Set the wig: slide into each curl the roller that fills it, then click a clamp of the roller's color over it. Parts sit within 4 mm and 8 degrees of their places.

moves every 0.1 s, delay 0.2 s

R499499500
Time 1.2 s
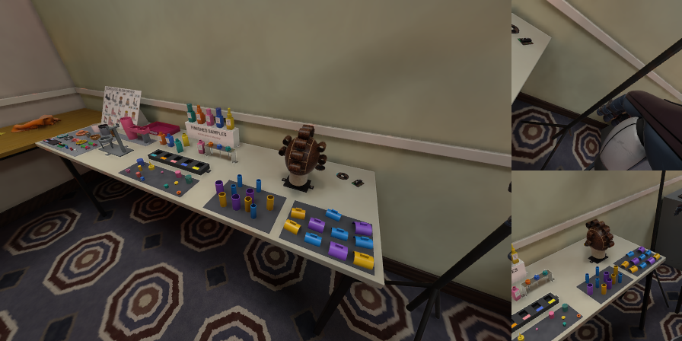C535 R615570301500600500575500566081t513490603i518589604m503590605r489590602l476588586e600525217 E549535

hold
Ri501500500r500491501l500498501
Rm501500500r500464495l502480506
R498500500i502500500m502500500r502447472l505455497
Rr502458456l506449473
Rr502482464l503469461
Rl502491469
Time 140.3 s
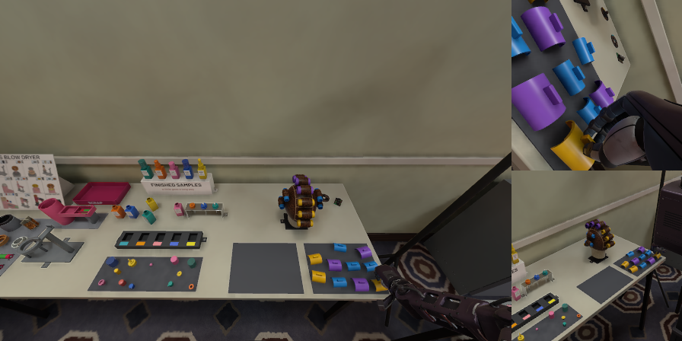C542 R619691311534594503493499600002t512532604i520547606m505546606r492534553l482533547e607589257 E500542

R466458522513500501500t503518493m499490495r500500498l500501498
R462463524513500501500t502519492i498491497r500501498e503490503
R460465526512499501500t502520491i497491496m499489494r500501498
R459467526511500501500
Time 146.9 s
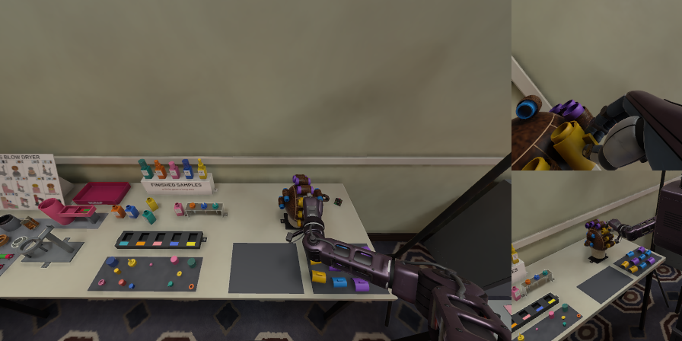C542 R551639361526565571495427569010t512529604i520552606m507552606r492536547l482535543e589601275 E500542

R500496496i500499500m499499500r500500505l501499503
R501489490499500500500
R508490480496499501500r500500502
R520500469491498503500r500500501l500500501
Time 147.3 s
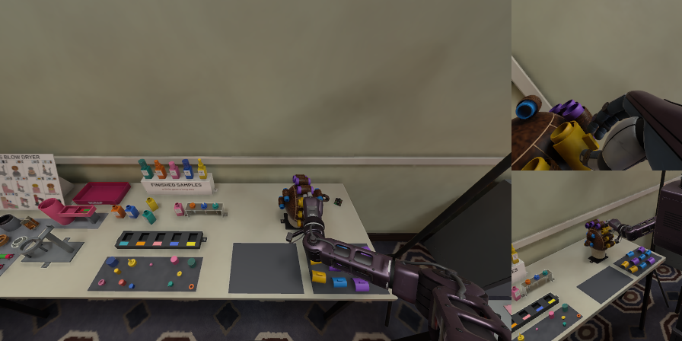C542 R551639361527565571495427569019t512524604i520556605m506555605r492534552l482533548e590600274 E500542

R530512464487498505500r500500501
R534522465486498506500
R535529469485498505500e524477478
R534532472484499505500
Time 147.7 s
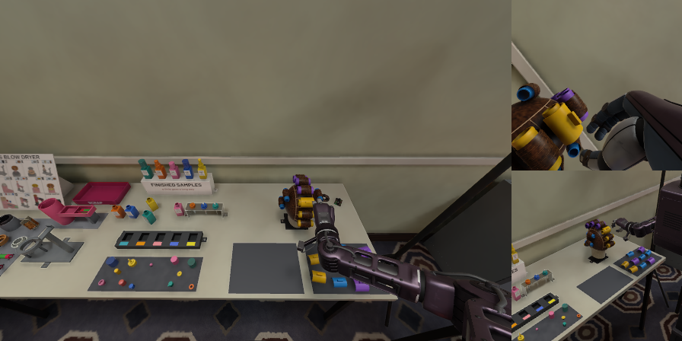C542 R560640348521576562497438578019t512524604i520555605m505555605r492534555l482533550e602592264 E500542

R534532473484499505500
R534533473484499505500
R534533472484499505500
R533533472484499505500
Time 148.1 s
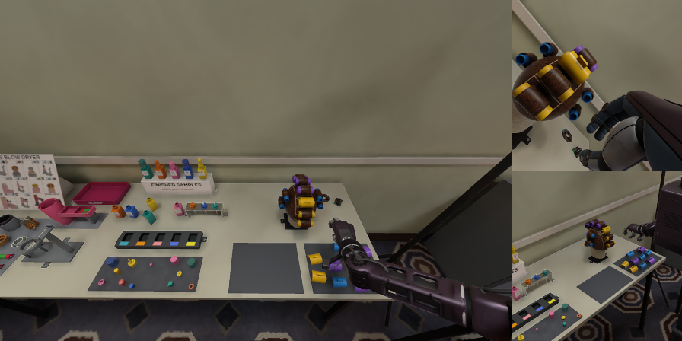C542 R575654335514589543499456590019t512524604i520555605m505555605r492534555l482533550e609585256 E500542

R533532472484499504500
R533533472484499504500
R531533472485499504500
R530533473486500504500
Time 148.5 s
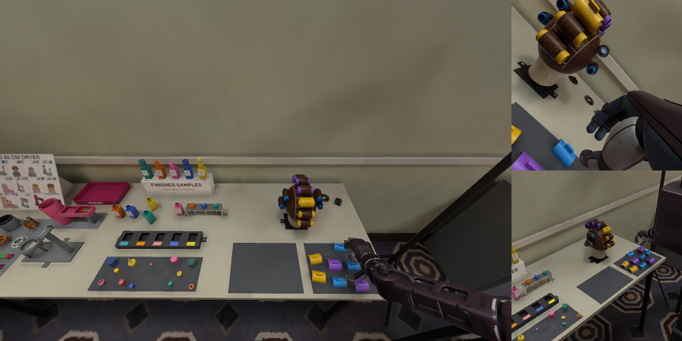C542 R587667325508597525500475597019t512524604i520555605m505555605r492534555l482533550e611582253 E500542

R524530478488500504500
R517527484491500503500
R510522490494500501500
R504515495
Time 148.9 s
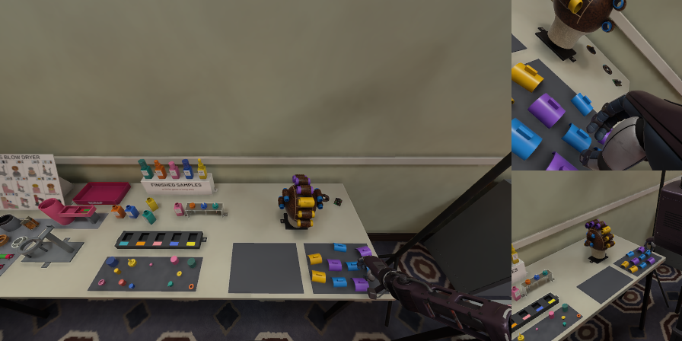C542 R600682312500600504500496600019t512524604i520555605m505555605r492534555l482533550e610585251 E500542

R500508499
hold
R498500501500500500500
hold
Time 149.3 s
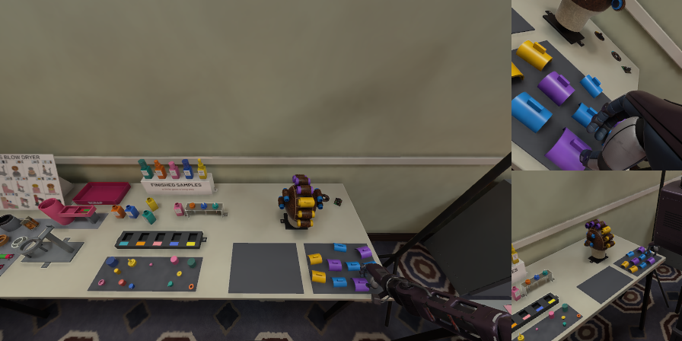C542 R602688310500600500500500600019t512524604i520555605m505555605r492534555l482533550e609588251 E500542

hold
hold
hold
R499499501
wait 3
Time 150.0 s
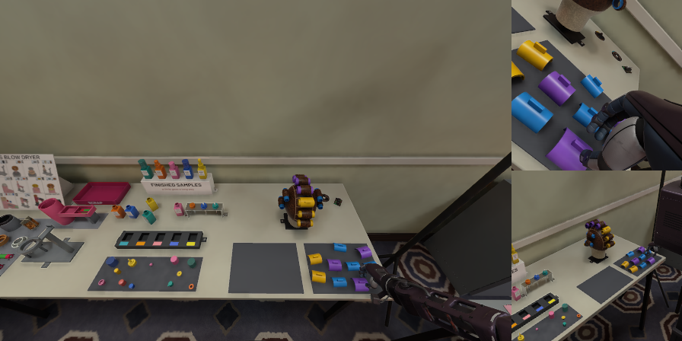C542 R602688311500600500500500600019t512524604i520555605m505555605r492534555l482533550e609588251 E500542

R499507500
R499514500
R499516500
R499513500
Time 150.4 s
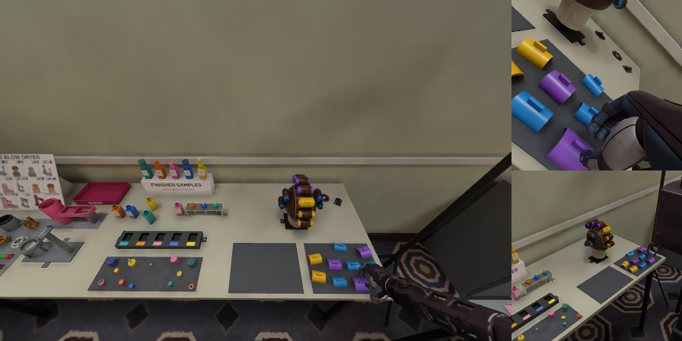C542 R602691311500600500500500600019t512524604i520555605m505555605r492534555l482533550e607591251 E500542

R499507500
hold
hold
Rt501504500i500496500m500495500
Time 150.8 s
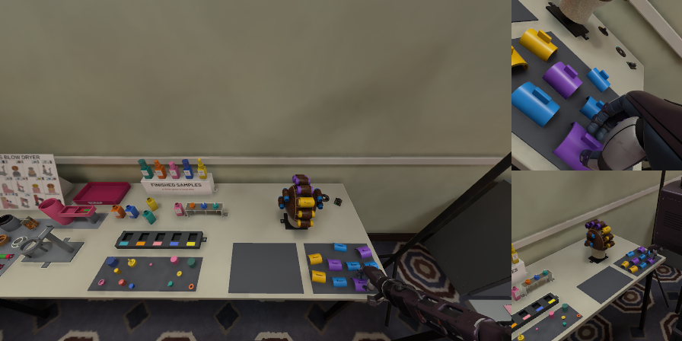C542 R602694311500600500500500600019t512524604i520555605m505555605r492534555l482533550e605595251 E500542

hold
Rt500504500i500496500m500495500
Rt500504500i500496500m500495500
Ri500496500m500495500
Rt500504500i500496500m500495500
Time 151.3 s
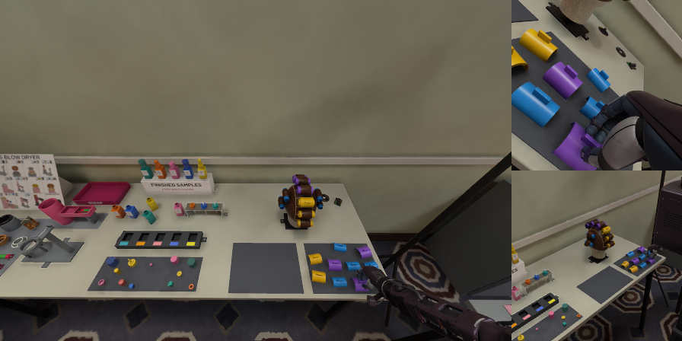C542 R602694311500600500500500600010t513528604i520551605m505550605r492534555l482533550e605595251 E500542

R499500500t500504500i500496500m500495500
Rt500499500i500496500m500495500
Ri500495500
Rt500508498i499498499m500497498
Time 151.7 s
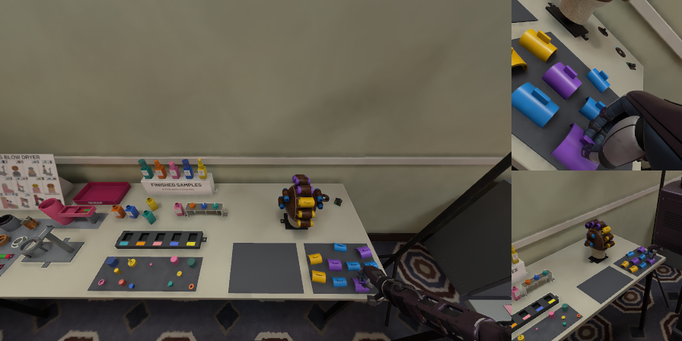C542 R602694311500600500500500600004t513530605i520546605m505546606r492534555l482533550e605595251 E500542

Rt501518495i498496498m499496497r500500498l500500498
Rt502525490i498494496m499493495
R499498500i498491495m499491495r500500497l501500498
R498490501i498490496m499490495l501501498
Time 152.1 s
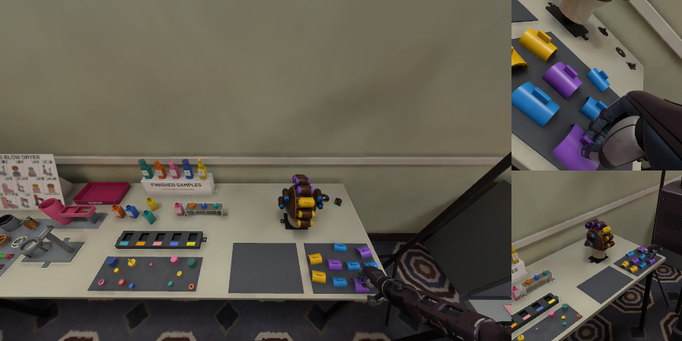C542 R602694311500600500500500600001t513531605i520545605m505544605r492534554l482533549e605595251 E500542

R497479502i497489496r500500498
R493465506501500500500t502520492r500500498l500500498e516466509
R487454512503500500500
R482452518503501500500i498489495r500500498l500500498
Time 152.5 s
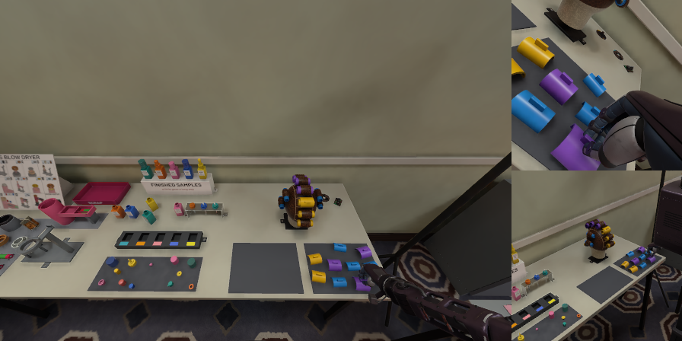C542 R601689311500600500500500600000t512532604i520546605m503544605r492534551l483534546e607591251 E500542

R478455523503501500500
R475457528503500500500t502521491r499500498l500501498
R475459530503500501500
R474459532503500501500
